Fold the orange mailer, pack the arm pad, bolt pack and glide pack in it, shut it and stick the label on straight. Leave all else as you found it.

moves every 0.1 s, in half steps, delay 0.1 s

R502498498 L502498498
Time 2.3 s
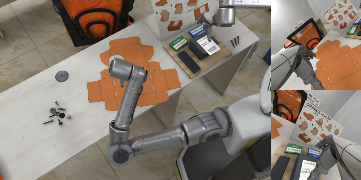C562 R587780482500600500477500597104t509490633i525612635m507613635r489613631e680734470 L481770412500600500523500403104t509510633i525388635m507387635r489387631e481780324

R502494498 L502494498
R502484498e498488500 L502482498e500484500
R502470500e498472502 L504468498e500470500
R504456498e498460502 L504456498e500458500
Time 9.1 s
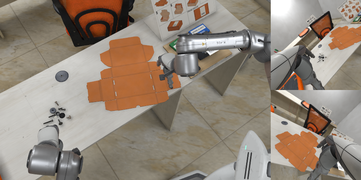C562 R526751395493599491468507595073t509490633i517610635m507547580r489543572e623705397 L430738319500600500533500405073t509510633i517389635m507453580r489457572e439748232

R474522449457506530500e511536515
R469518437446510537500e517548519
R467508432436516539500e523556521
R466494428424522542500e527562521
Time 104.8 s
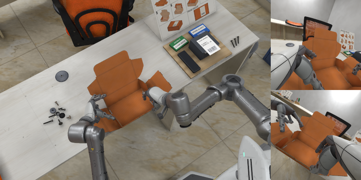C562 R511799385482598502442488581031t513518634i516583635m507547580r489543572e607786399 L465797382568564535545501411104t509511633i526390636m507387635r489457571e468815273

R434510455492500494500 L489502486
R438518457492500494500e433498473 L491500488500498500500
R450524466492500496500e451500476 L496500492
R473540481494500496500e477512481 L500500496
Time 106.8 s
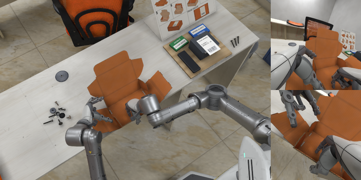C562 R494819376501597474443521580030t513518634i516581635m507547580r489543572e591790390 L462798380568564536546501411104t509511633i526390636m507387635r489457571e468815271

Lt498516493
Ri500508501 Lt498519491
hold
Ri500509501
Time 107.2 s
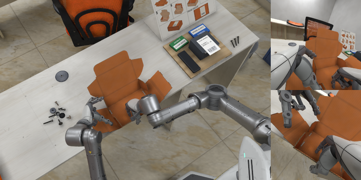C562 R494819376501597474443521580030t513518634i516581635m507547580r489543572e591790390 L462798379568564536546501411104t506529624i526390636m507387635r489457571e468815271

hold
Ri500510501
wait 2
Ri500511500
hold
Ri499511500
Ri499511501
Rt501507500i499512501
Rt502512500
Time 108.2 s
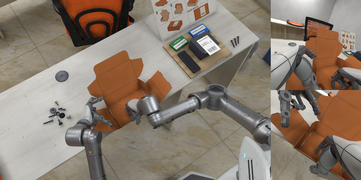C562 R494819376501597474443522580029t513519634i516582635m507547580r489543572e591790390 L462798379568564536546501411104t506530624i526390636m507387635r489457571e468815271

Rt502513500i500511501
Rt503517499
Rt503518498
Rt503515498
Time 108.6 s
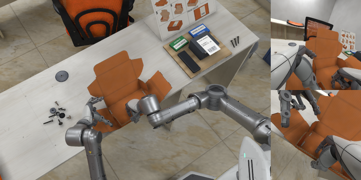C562 R494819376501597474443522580011t517538633i516582635m507547580r489543572e591791390 L462798379568564536546501411104t506530624i526390636m507387635r489457571e468815271

Rt501505499
Rt499495500
Rt498485500
Rt498488501
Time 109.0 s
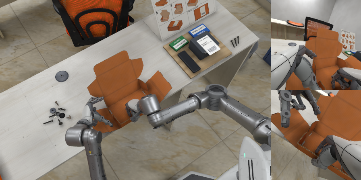C562 R494819376501597474443522580014t516535634i516582635m507547580r489543572e591790390 L462798379568564536546501411104t506530624i526390636m507387635r489457571e468815271

Rt499492501
Rt500500501
Rt501502500
Rt501504500
Rt501505499 L502510500
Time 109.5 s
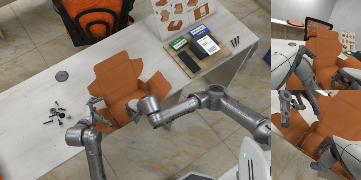C562 R494819376501597474443522580020t515529634i516582635m507547580r489543572e591790390 L462798379568564536546501411104t506530624i526390636m507387635r489457571e468815271

Rt501506499 L502522500502500502500
Rt501505499 L506532502504500502500
L510536506504502502500
Rt500499500 L512530507502504502500
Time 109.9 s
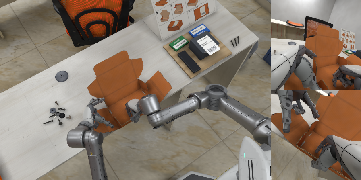C562 R494819376501597474443522580014t516534634i516582635m507547580r489543572e591791390 L463804380567564537545503411104t506530624i526390636m507387635r489457571e471818269

Rt500497501 L512524507
L510516502
Rt500498501 L508512496498500498500
Rt500499500 L512510489500500500500
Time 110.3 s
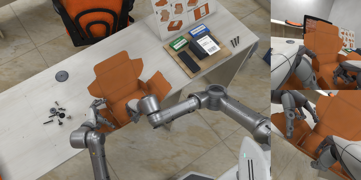C562 R494819376501597474443522580018t515531634i516582635m507547580r489543572e591790390 L465808380568564536544503410104t506530624i527389635m507387635r489457571e472820268

L515508483502496502500
L519510479502492502500
L521510481500490500500
L521508487500484500500
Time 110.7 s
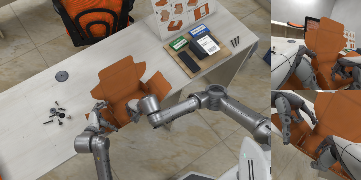C562 R494819376501597474443522580018t515530634i516582635m507547580r489543572e591790390 L468809377565564541549507413104t506530624i528388635m507387635r489457571e477824263

L522508493498478500500
L520504499496474498500
L516502503496474496500
L512500505494482494500
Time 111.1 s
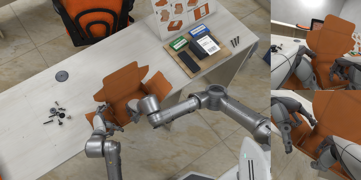C562 R494819376501597474443522580018t515530634i516582635m507547580r489543572e591790390 L471809376556564552564506423104t506530624i528388635m507387635r489457571e486830263

L508500504492490494500
L504500502
L502502500496498498500
hold
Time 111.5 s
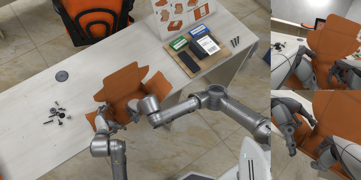C562 R494819376501597474443522580018t515530634i516582635m507547580r489543572e591790390 L472809377555564553568503426104t506530624i528389635m507387635r489457571e487830264

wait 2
Lt501491505
Lt502486507
hold
Lt502485506
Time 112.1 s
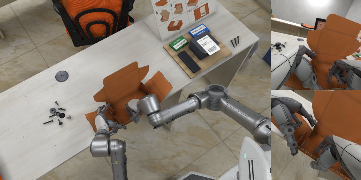C562 R494819376501597474443522580018t515530634i516582635m507547580r489543572e591790390 L472809377555564553568503426104t507522628i528389635m507387635r489457571e487830264

Lt502485505
Lt502486505
Lt501493502
Lt500502499
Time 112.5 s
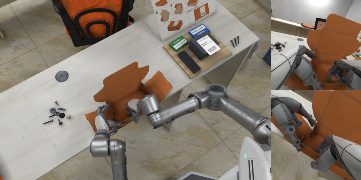C562 R494819376501597474443522579018t515530634i516582635m507547580r489544572e591790390 L472809376555564553568502426104t509509633i528389635m507387635r489457571e487830264

Lt499509496
hold
Lt499508497
Lt500499501
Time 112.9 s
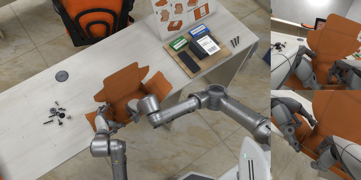C562 R494819376501597474443522579018t515530634i516582635m507547580r489543572e591790390 L472809377555564553568503426104t508517630i528389635m507387635r489457571e487830264

Lt501490504
Lt500497501i500501500
Lt500502498i500501500
Lt500502498i499500500
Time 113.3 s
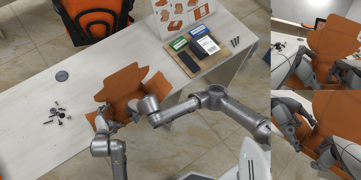C562 R494819376501597474443522580018t515530634i516582635m507547580r489543572e591790390 L472809377555564553568502426104t508515631i529389635m507387635r489457571e487830264

Lt501495502i499500500
Lt501490504
hold
hold
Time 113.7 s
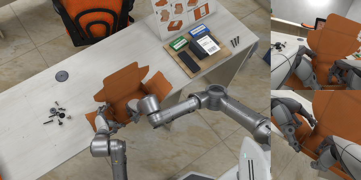C562 R494819376501597474443522580018t515530634i516582635m507547580r489543572e591790390 L472809377555564553568502426104t509511632i529388635m507387635r489457571e487830264

Lt501495501
hold
hold
R504510498i500505501 Lt501495502
R504502498i500499500
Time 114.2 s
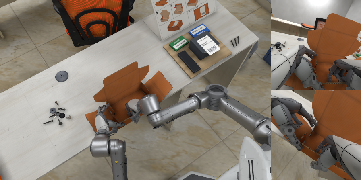C562 R494819376501597474443522579018t515530634i517583635m507547580r489544572e591790390 L472809377555564553568502426104t509509633i529388635m507387635r489457571e487830264

R502482500t500499500i500501500e494484506
R502458502e490472510
R508428504t500497500i500502500e489462515 Le506502506
R518412507t499491500i500505500e497460520
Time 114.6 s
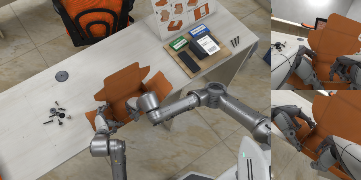C562 R495810377502596473444524579020t515529634i516584635m507547580r489543572e590785392 L472809377556564553568502426103t509506634i530387635m507387635r489457571e487830265

R541414518500498508500t498489500e530454539
R568426531503494514500i500502501e573462553
R592444542503492522500e608488549
R606462545503492526500i500498500e634516536
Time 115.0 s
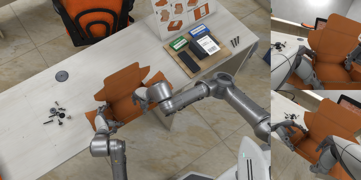C562 R507795383493596475439516578033t513519634i516588636m507547580r489543572e604779402 L472809377556564553568502426103t509506634i529387635m507387635r489457571e488831265

R612474549499494528500i500497500e651532521
R615484551493496528500i500497500
R617490552489500529500 Lt498520492
R615496553487502529500 Lt497525489
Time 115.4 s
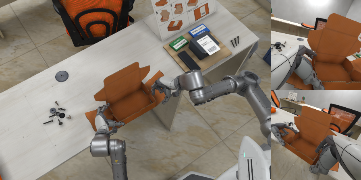C562 R531790394473592472435504576031t513518634i516584636m507547580r489543572e638787403 L472809377555564553568502426104t509510633i529387635m507387635r489457571e488831265

R611508557485502529500 Lt497524488
R605522561483502529500 Lt499508495
R593540564479502527500 Lt500498501
R577554558479502525500 Lt501495503
